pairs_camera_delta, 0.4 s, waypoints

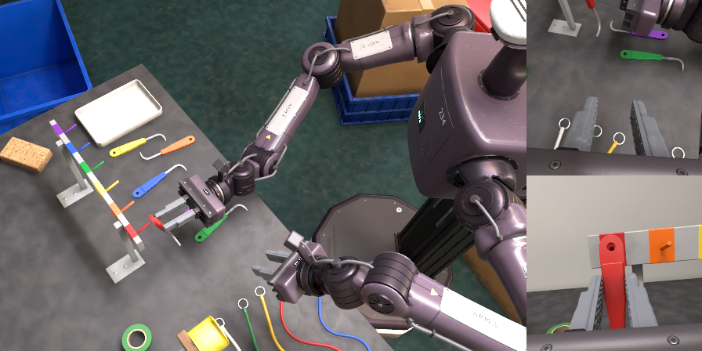R -208 96 992, -75 43 -50, -63 -69 35, 21. L 4 172 925, -63 0 78, 63 -59 51, 32. Camera 1088, 7 -49 -87

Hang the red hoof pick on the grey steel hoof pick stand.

R: position x=-13 y=+11 z=-2 rotation rx=+0.0 ry=+0.1 rz=+0.0 grip=-20 | L: position x=+0 y=+0 z=+0
